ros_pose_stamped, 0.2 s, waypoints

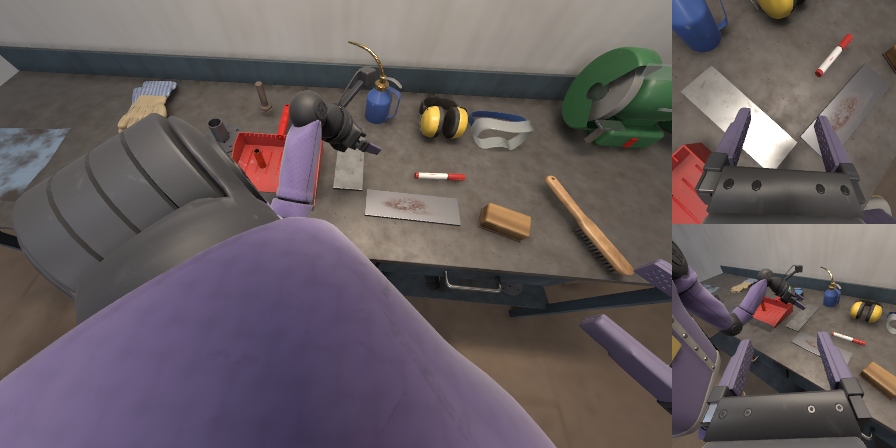R 258 -82 326, 13 98 -12, 99 -13 2, 68. L 375 316 136, 73 -12 -67, -15 -99 1, 68. Camera 66 49 507, 29 35 -89, 77 -64 0
right_pose: {position: {x: 0.2582, y: -0.0815, z: 0.3256}, orientation: {x: -0.560, y: -0.496, z: -0.503, w: 0.432}}
right_gripper: {position: 0.0680}
left_pose: {position: {x: 0.3752, y: 0.3163, z: 0.1364}, orientation: {x: 0.911, y: -0.067, z: 0.405, w: 0.035}}
left_gripper: {position: 0.0680}

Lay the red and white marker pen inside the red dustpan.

right_pose: {position: {x: 0.2582, y: -0.0807, z: 0.3258}, orientation: {x: -0.559, y: -0.497, z: -0.504, w: 0.432}}
left_pose: {position: {x: 0.4312, y: 0.2677, z: 0.1329}, orientation: {x: 0.892, y: -0.183, z: 0.405, w: 0.085}}
